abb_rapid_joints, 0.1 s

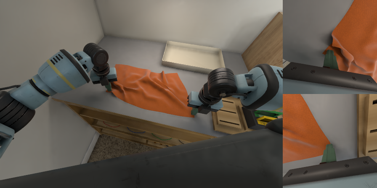R joints 96 69 -84 132 -107 84 -93, 368 -291 14, 1 0 -100, -40 -92 -1, 0. L joints 98 18 -74 76 69 -94 55, 576 95 14, -1 0 -100, 1 -100 0, 0. Torso joints 386. Base. Head -10 55. Camera 192 -13 478, 56 -10 -82, -17 -98 0
T_ROB_R: MoveAbsJ [95.7,68.8,-84.3,131.9,-106.9,83.5,-92.9], vmax, fine, tool0;
T_ROB_R: g_MoveTo 0.0;
T_ROB_L: MoveAbsJ [97.9,18.1,-73.6,75.8,69.1,-94.2,54.8], vmax, fine, tool0;
T_ROB_L: g_MoveTo 0.0;
Set_torso [386.2];
Set_base [0.0,0.0,0.0];
Set_head [-9.9,55.1];

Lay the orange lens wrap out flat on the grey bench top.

T_ROB_R: MoveAbsJ [94.5,73.7,-84.5,134.6,-107.4,82.3,-94.8], vmax, fine, tool0;
T_ROB_L: MoveAbsJ [95.9,20.0,-73.5,83.9,68.8,-95.8,60.4], vmax, fine, tool0;
Set_base [-0.3,0.0,0.0];
